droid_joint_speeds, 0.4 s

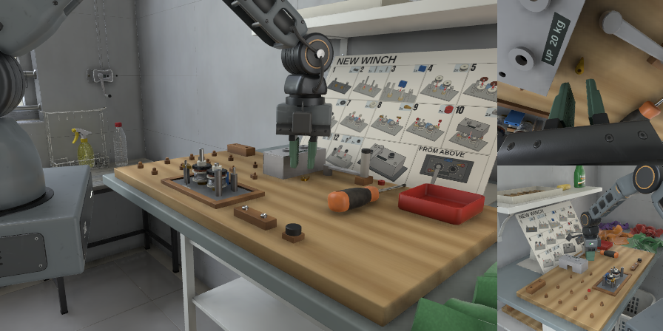R joints -2 37 93 0 50 125, 557 15 65, 0 0 -100, 83 -55 0, 19. Torso joints 449. Camera 234 -589 219, 33 92 -24, 94 -34 0

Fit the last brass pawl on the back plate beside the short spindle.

[0.00, 0.06, -0.02, 0.00, -0.05, 0.25, 0.79, 0.000]
